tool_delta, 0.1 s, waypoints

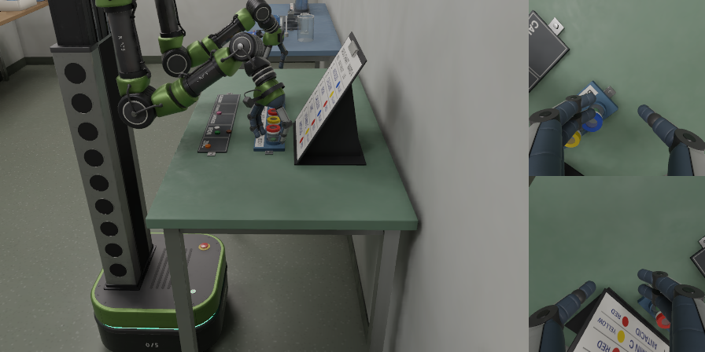R 6 542 1182, 1 100 0, -76 1 65, 57, tips 0 -38 145, 12 37 147, -12 37 146. L 26 548 1815, 0 100 0, 74 0 67, 58, tips 0 38 146, 12 -37 147, -12 -37 146. Base. Camera 655, -1 49 87, 100 2 0

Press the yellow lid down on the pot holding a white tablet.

R549469502500501510501t500500500i500500500m500500500 L500500500500500500499t500500500i500500500m500500500 B500501500
